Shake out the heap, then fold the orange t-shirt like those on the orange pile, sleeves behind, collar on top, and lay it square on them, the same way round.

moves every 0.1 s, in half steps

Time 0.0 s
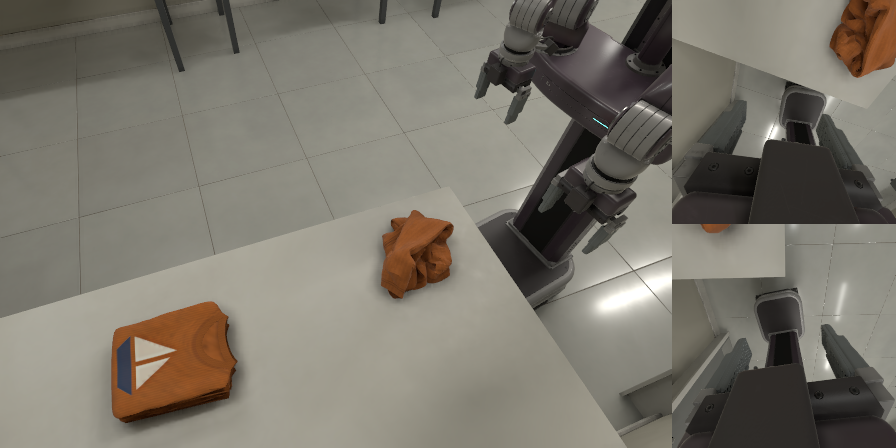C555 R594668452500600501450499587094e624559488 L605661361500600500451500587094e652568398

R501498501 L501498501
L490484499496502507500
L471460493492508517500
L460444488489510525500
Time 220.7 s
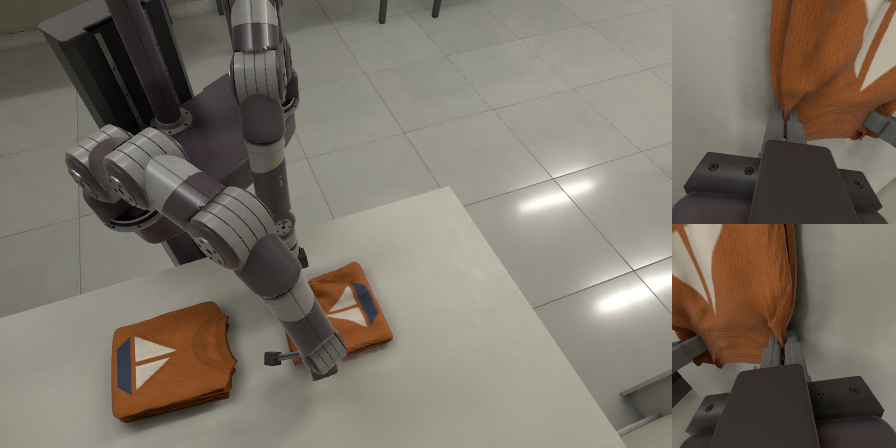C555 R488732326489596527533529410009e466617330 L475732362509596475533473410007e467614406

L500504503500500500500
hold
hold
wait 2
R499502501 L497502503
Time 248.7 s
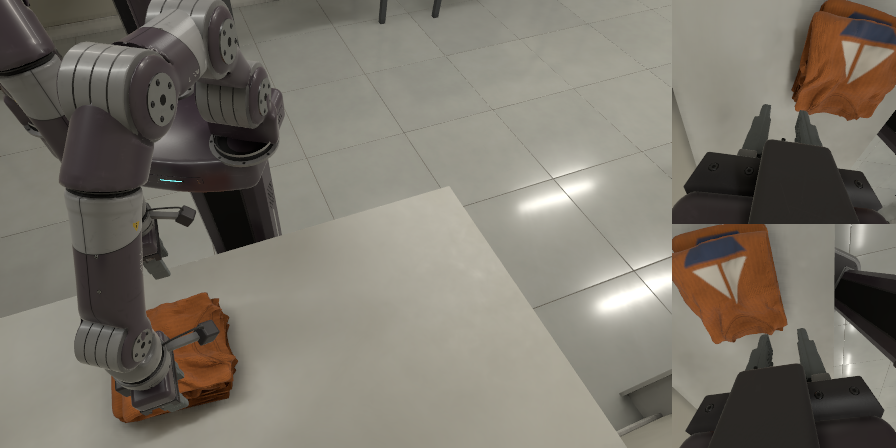C555 R416679352500600500467500594035e398558373 L437679294500600500466500594034e446569339

R483498504500486500506e485502505 L510498509500500500506
R468498506500472500511 L519496517500500500511
R464496508500468500500 L521494522
R464496508500466500504 L521494522499500499505
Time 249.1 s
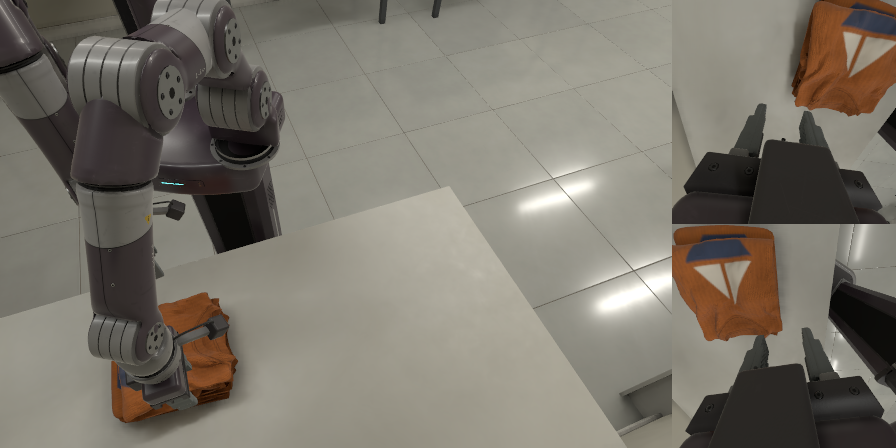C555 R411679352500600500452500588046e395557374 L440679296500600500466500594045e448568341

R464498508500466500500 L524498521
R463498505499468501505 L524498519500500500505
R462498506499468501500 L522498520
R464498508500468500505 L522496520500500500505
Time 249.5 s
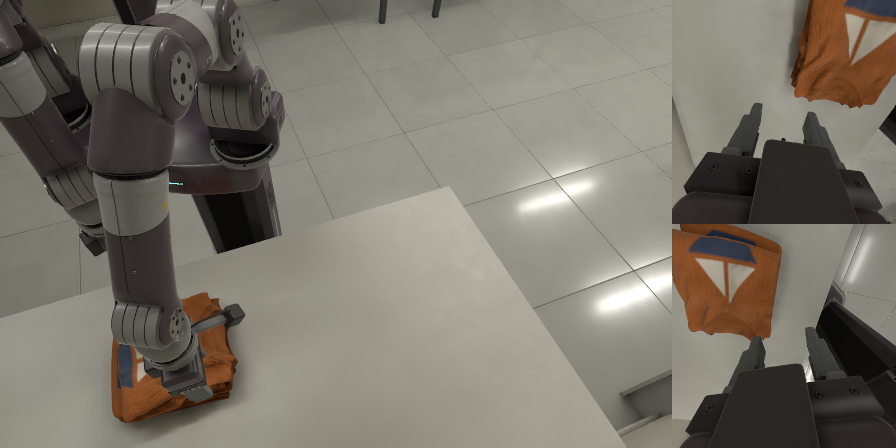C555 R403679353500600500431500572055e390556374 L445679300500600500466500594055e451566343

R464498508500466500500 L522496520
R464498508499466501505 L521496522500498500504
R464498508499468501500 L522498520
R463496505499468501505 L522496520501500499505
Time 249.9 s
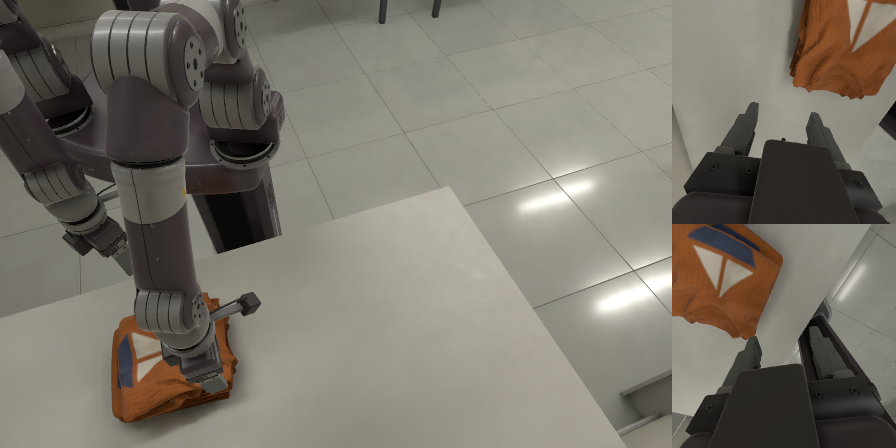C555 R396678354500600500415500553065e385554374 L451678304500600500466500594064e454564345

R462496506500468500500 L522496520
R464498508500468500503 L524498521500500500504
R464500510499466501500 L525498526
R465500512499464501504 L524500530500500500503
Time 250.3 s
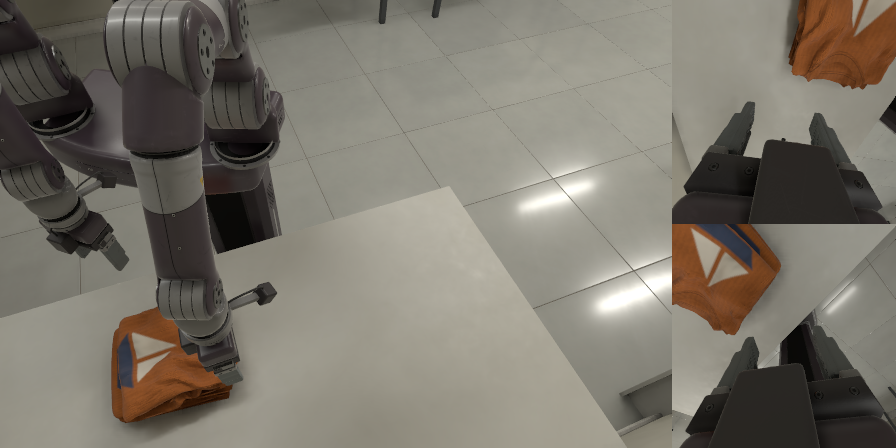C555 R388678356501600500405501530073e380553374 L456678309500600500466500594073e457563348

R464500513500464503500 L524500533
R462500512500464503503 L526500534500500497504
R462500512500464500500 L526500534
R464500513500466500504 L526500531500500500503
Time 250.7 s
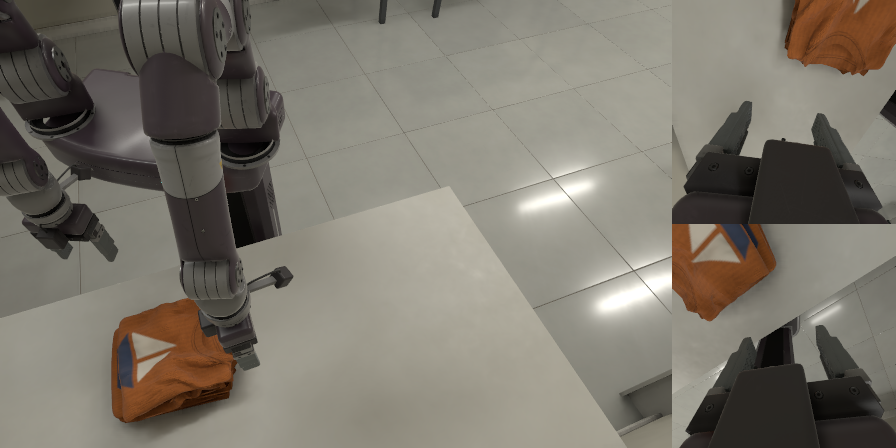C555 R380678358500600500400500502080e376553374 L462678315500600500466500594080e460561351

R464502513499466501500 L526500531
R463502515499464501503 L526500534500500500503
R464500513500464500500e475500504 L526500534
R464500513500464500503e474502514 L526498531501500499504e508498509
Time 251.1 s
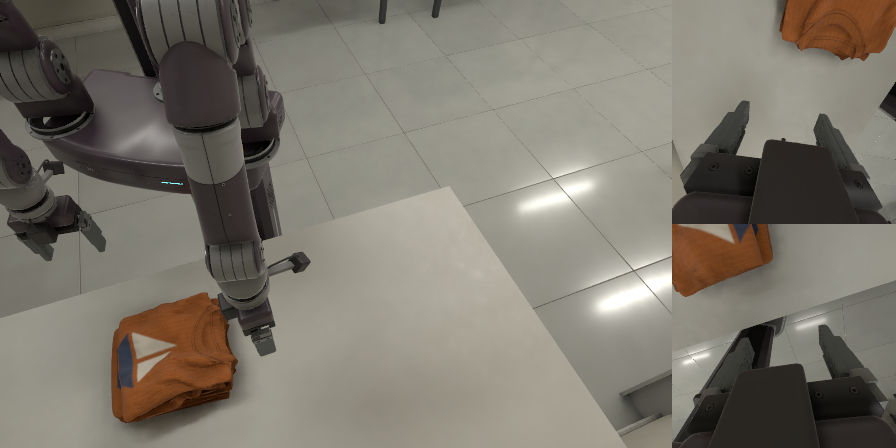C555 R372679360500600500403500475087e370553374 L468679322500600500466500594086e463559355

R463500515500464500500e486502509 L524498533e515494513
R463500515500464503504e475500504 L526500534500500500503e509496508
R462502512500464500500 L527502532e516496515
R465502512500468500500 L524500530
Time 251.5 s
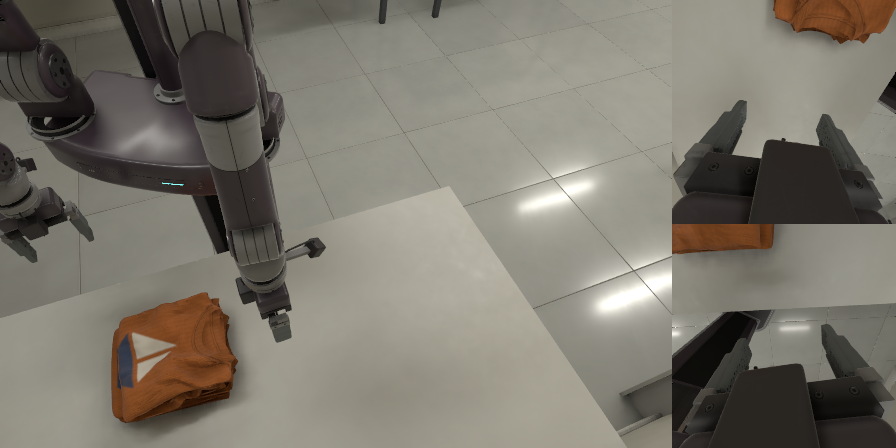C555 R365679363500600500414500450094e364553375 L474679329500600500466500594093e467558358

R479500508500480500500 L514498518
hold
hold
hold
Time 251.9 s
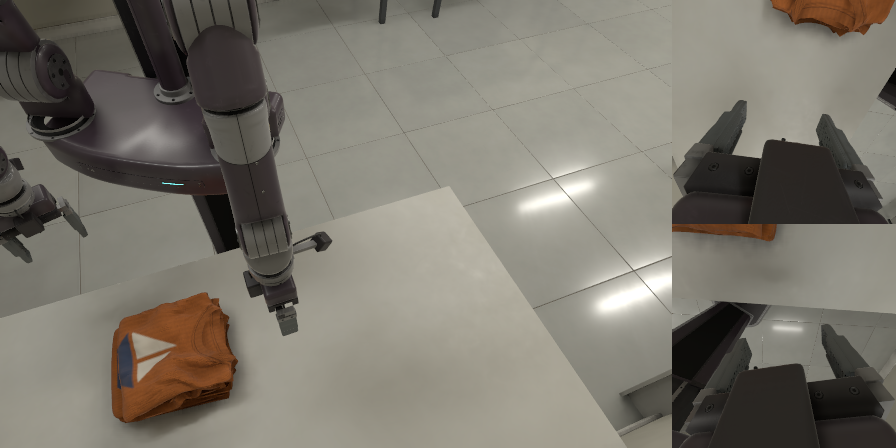C555 R362679364500600500419500442094e363553375 L475679331500600500466500594093e468558359

hold
L500498503
R499498501
hold
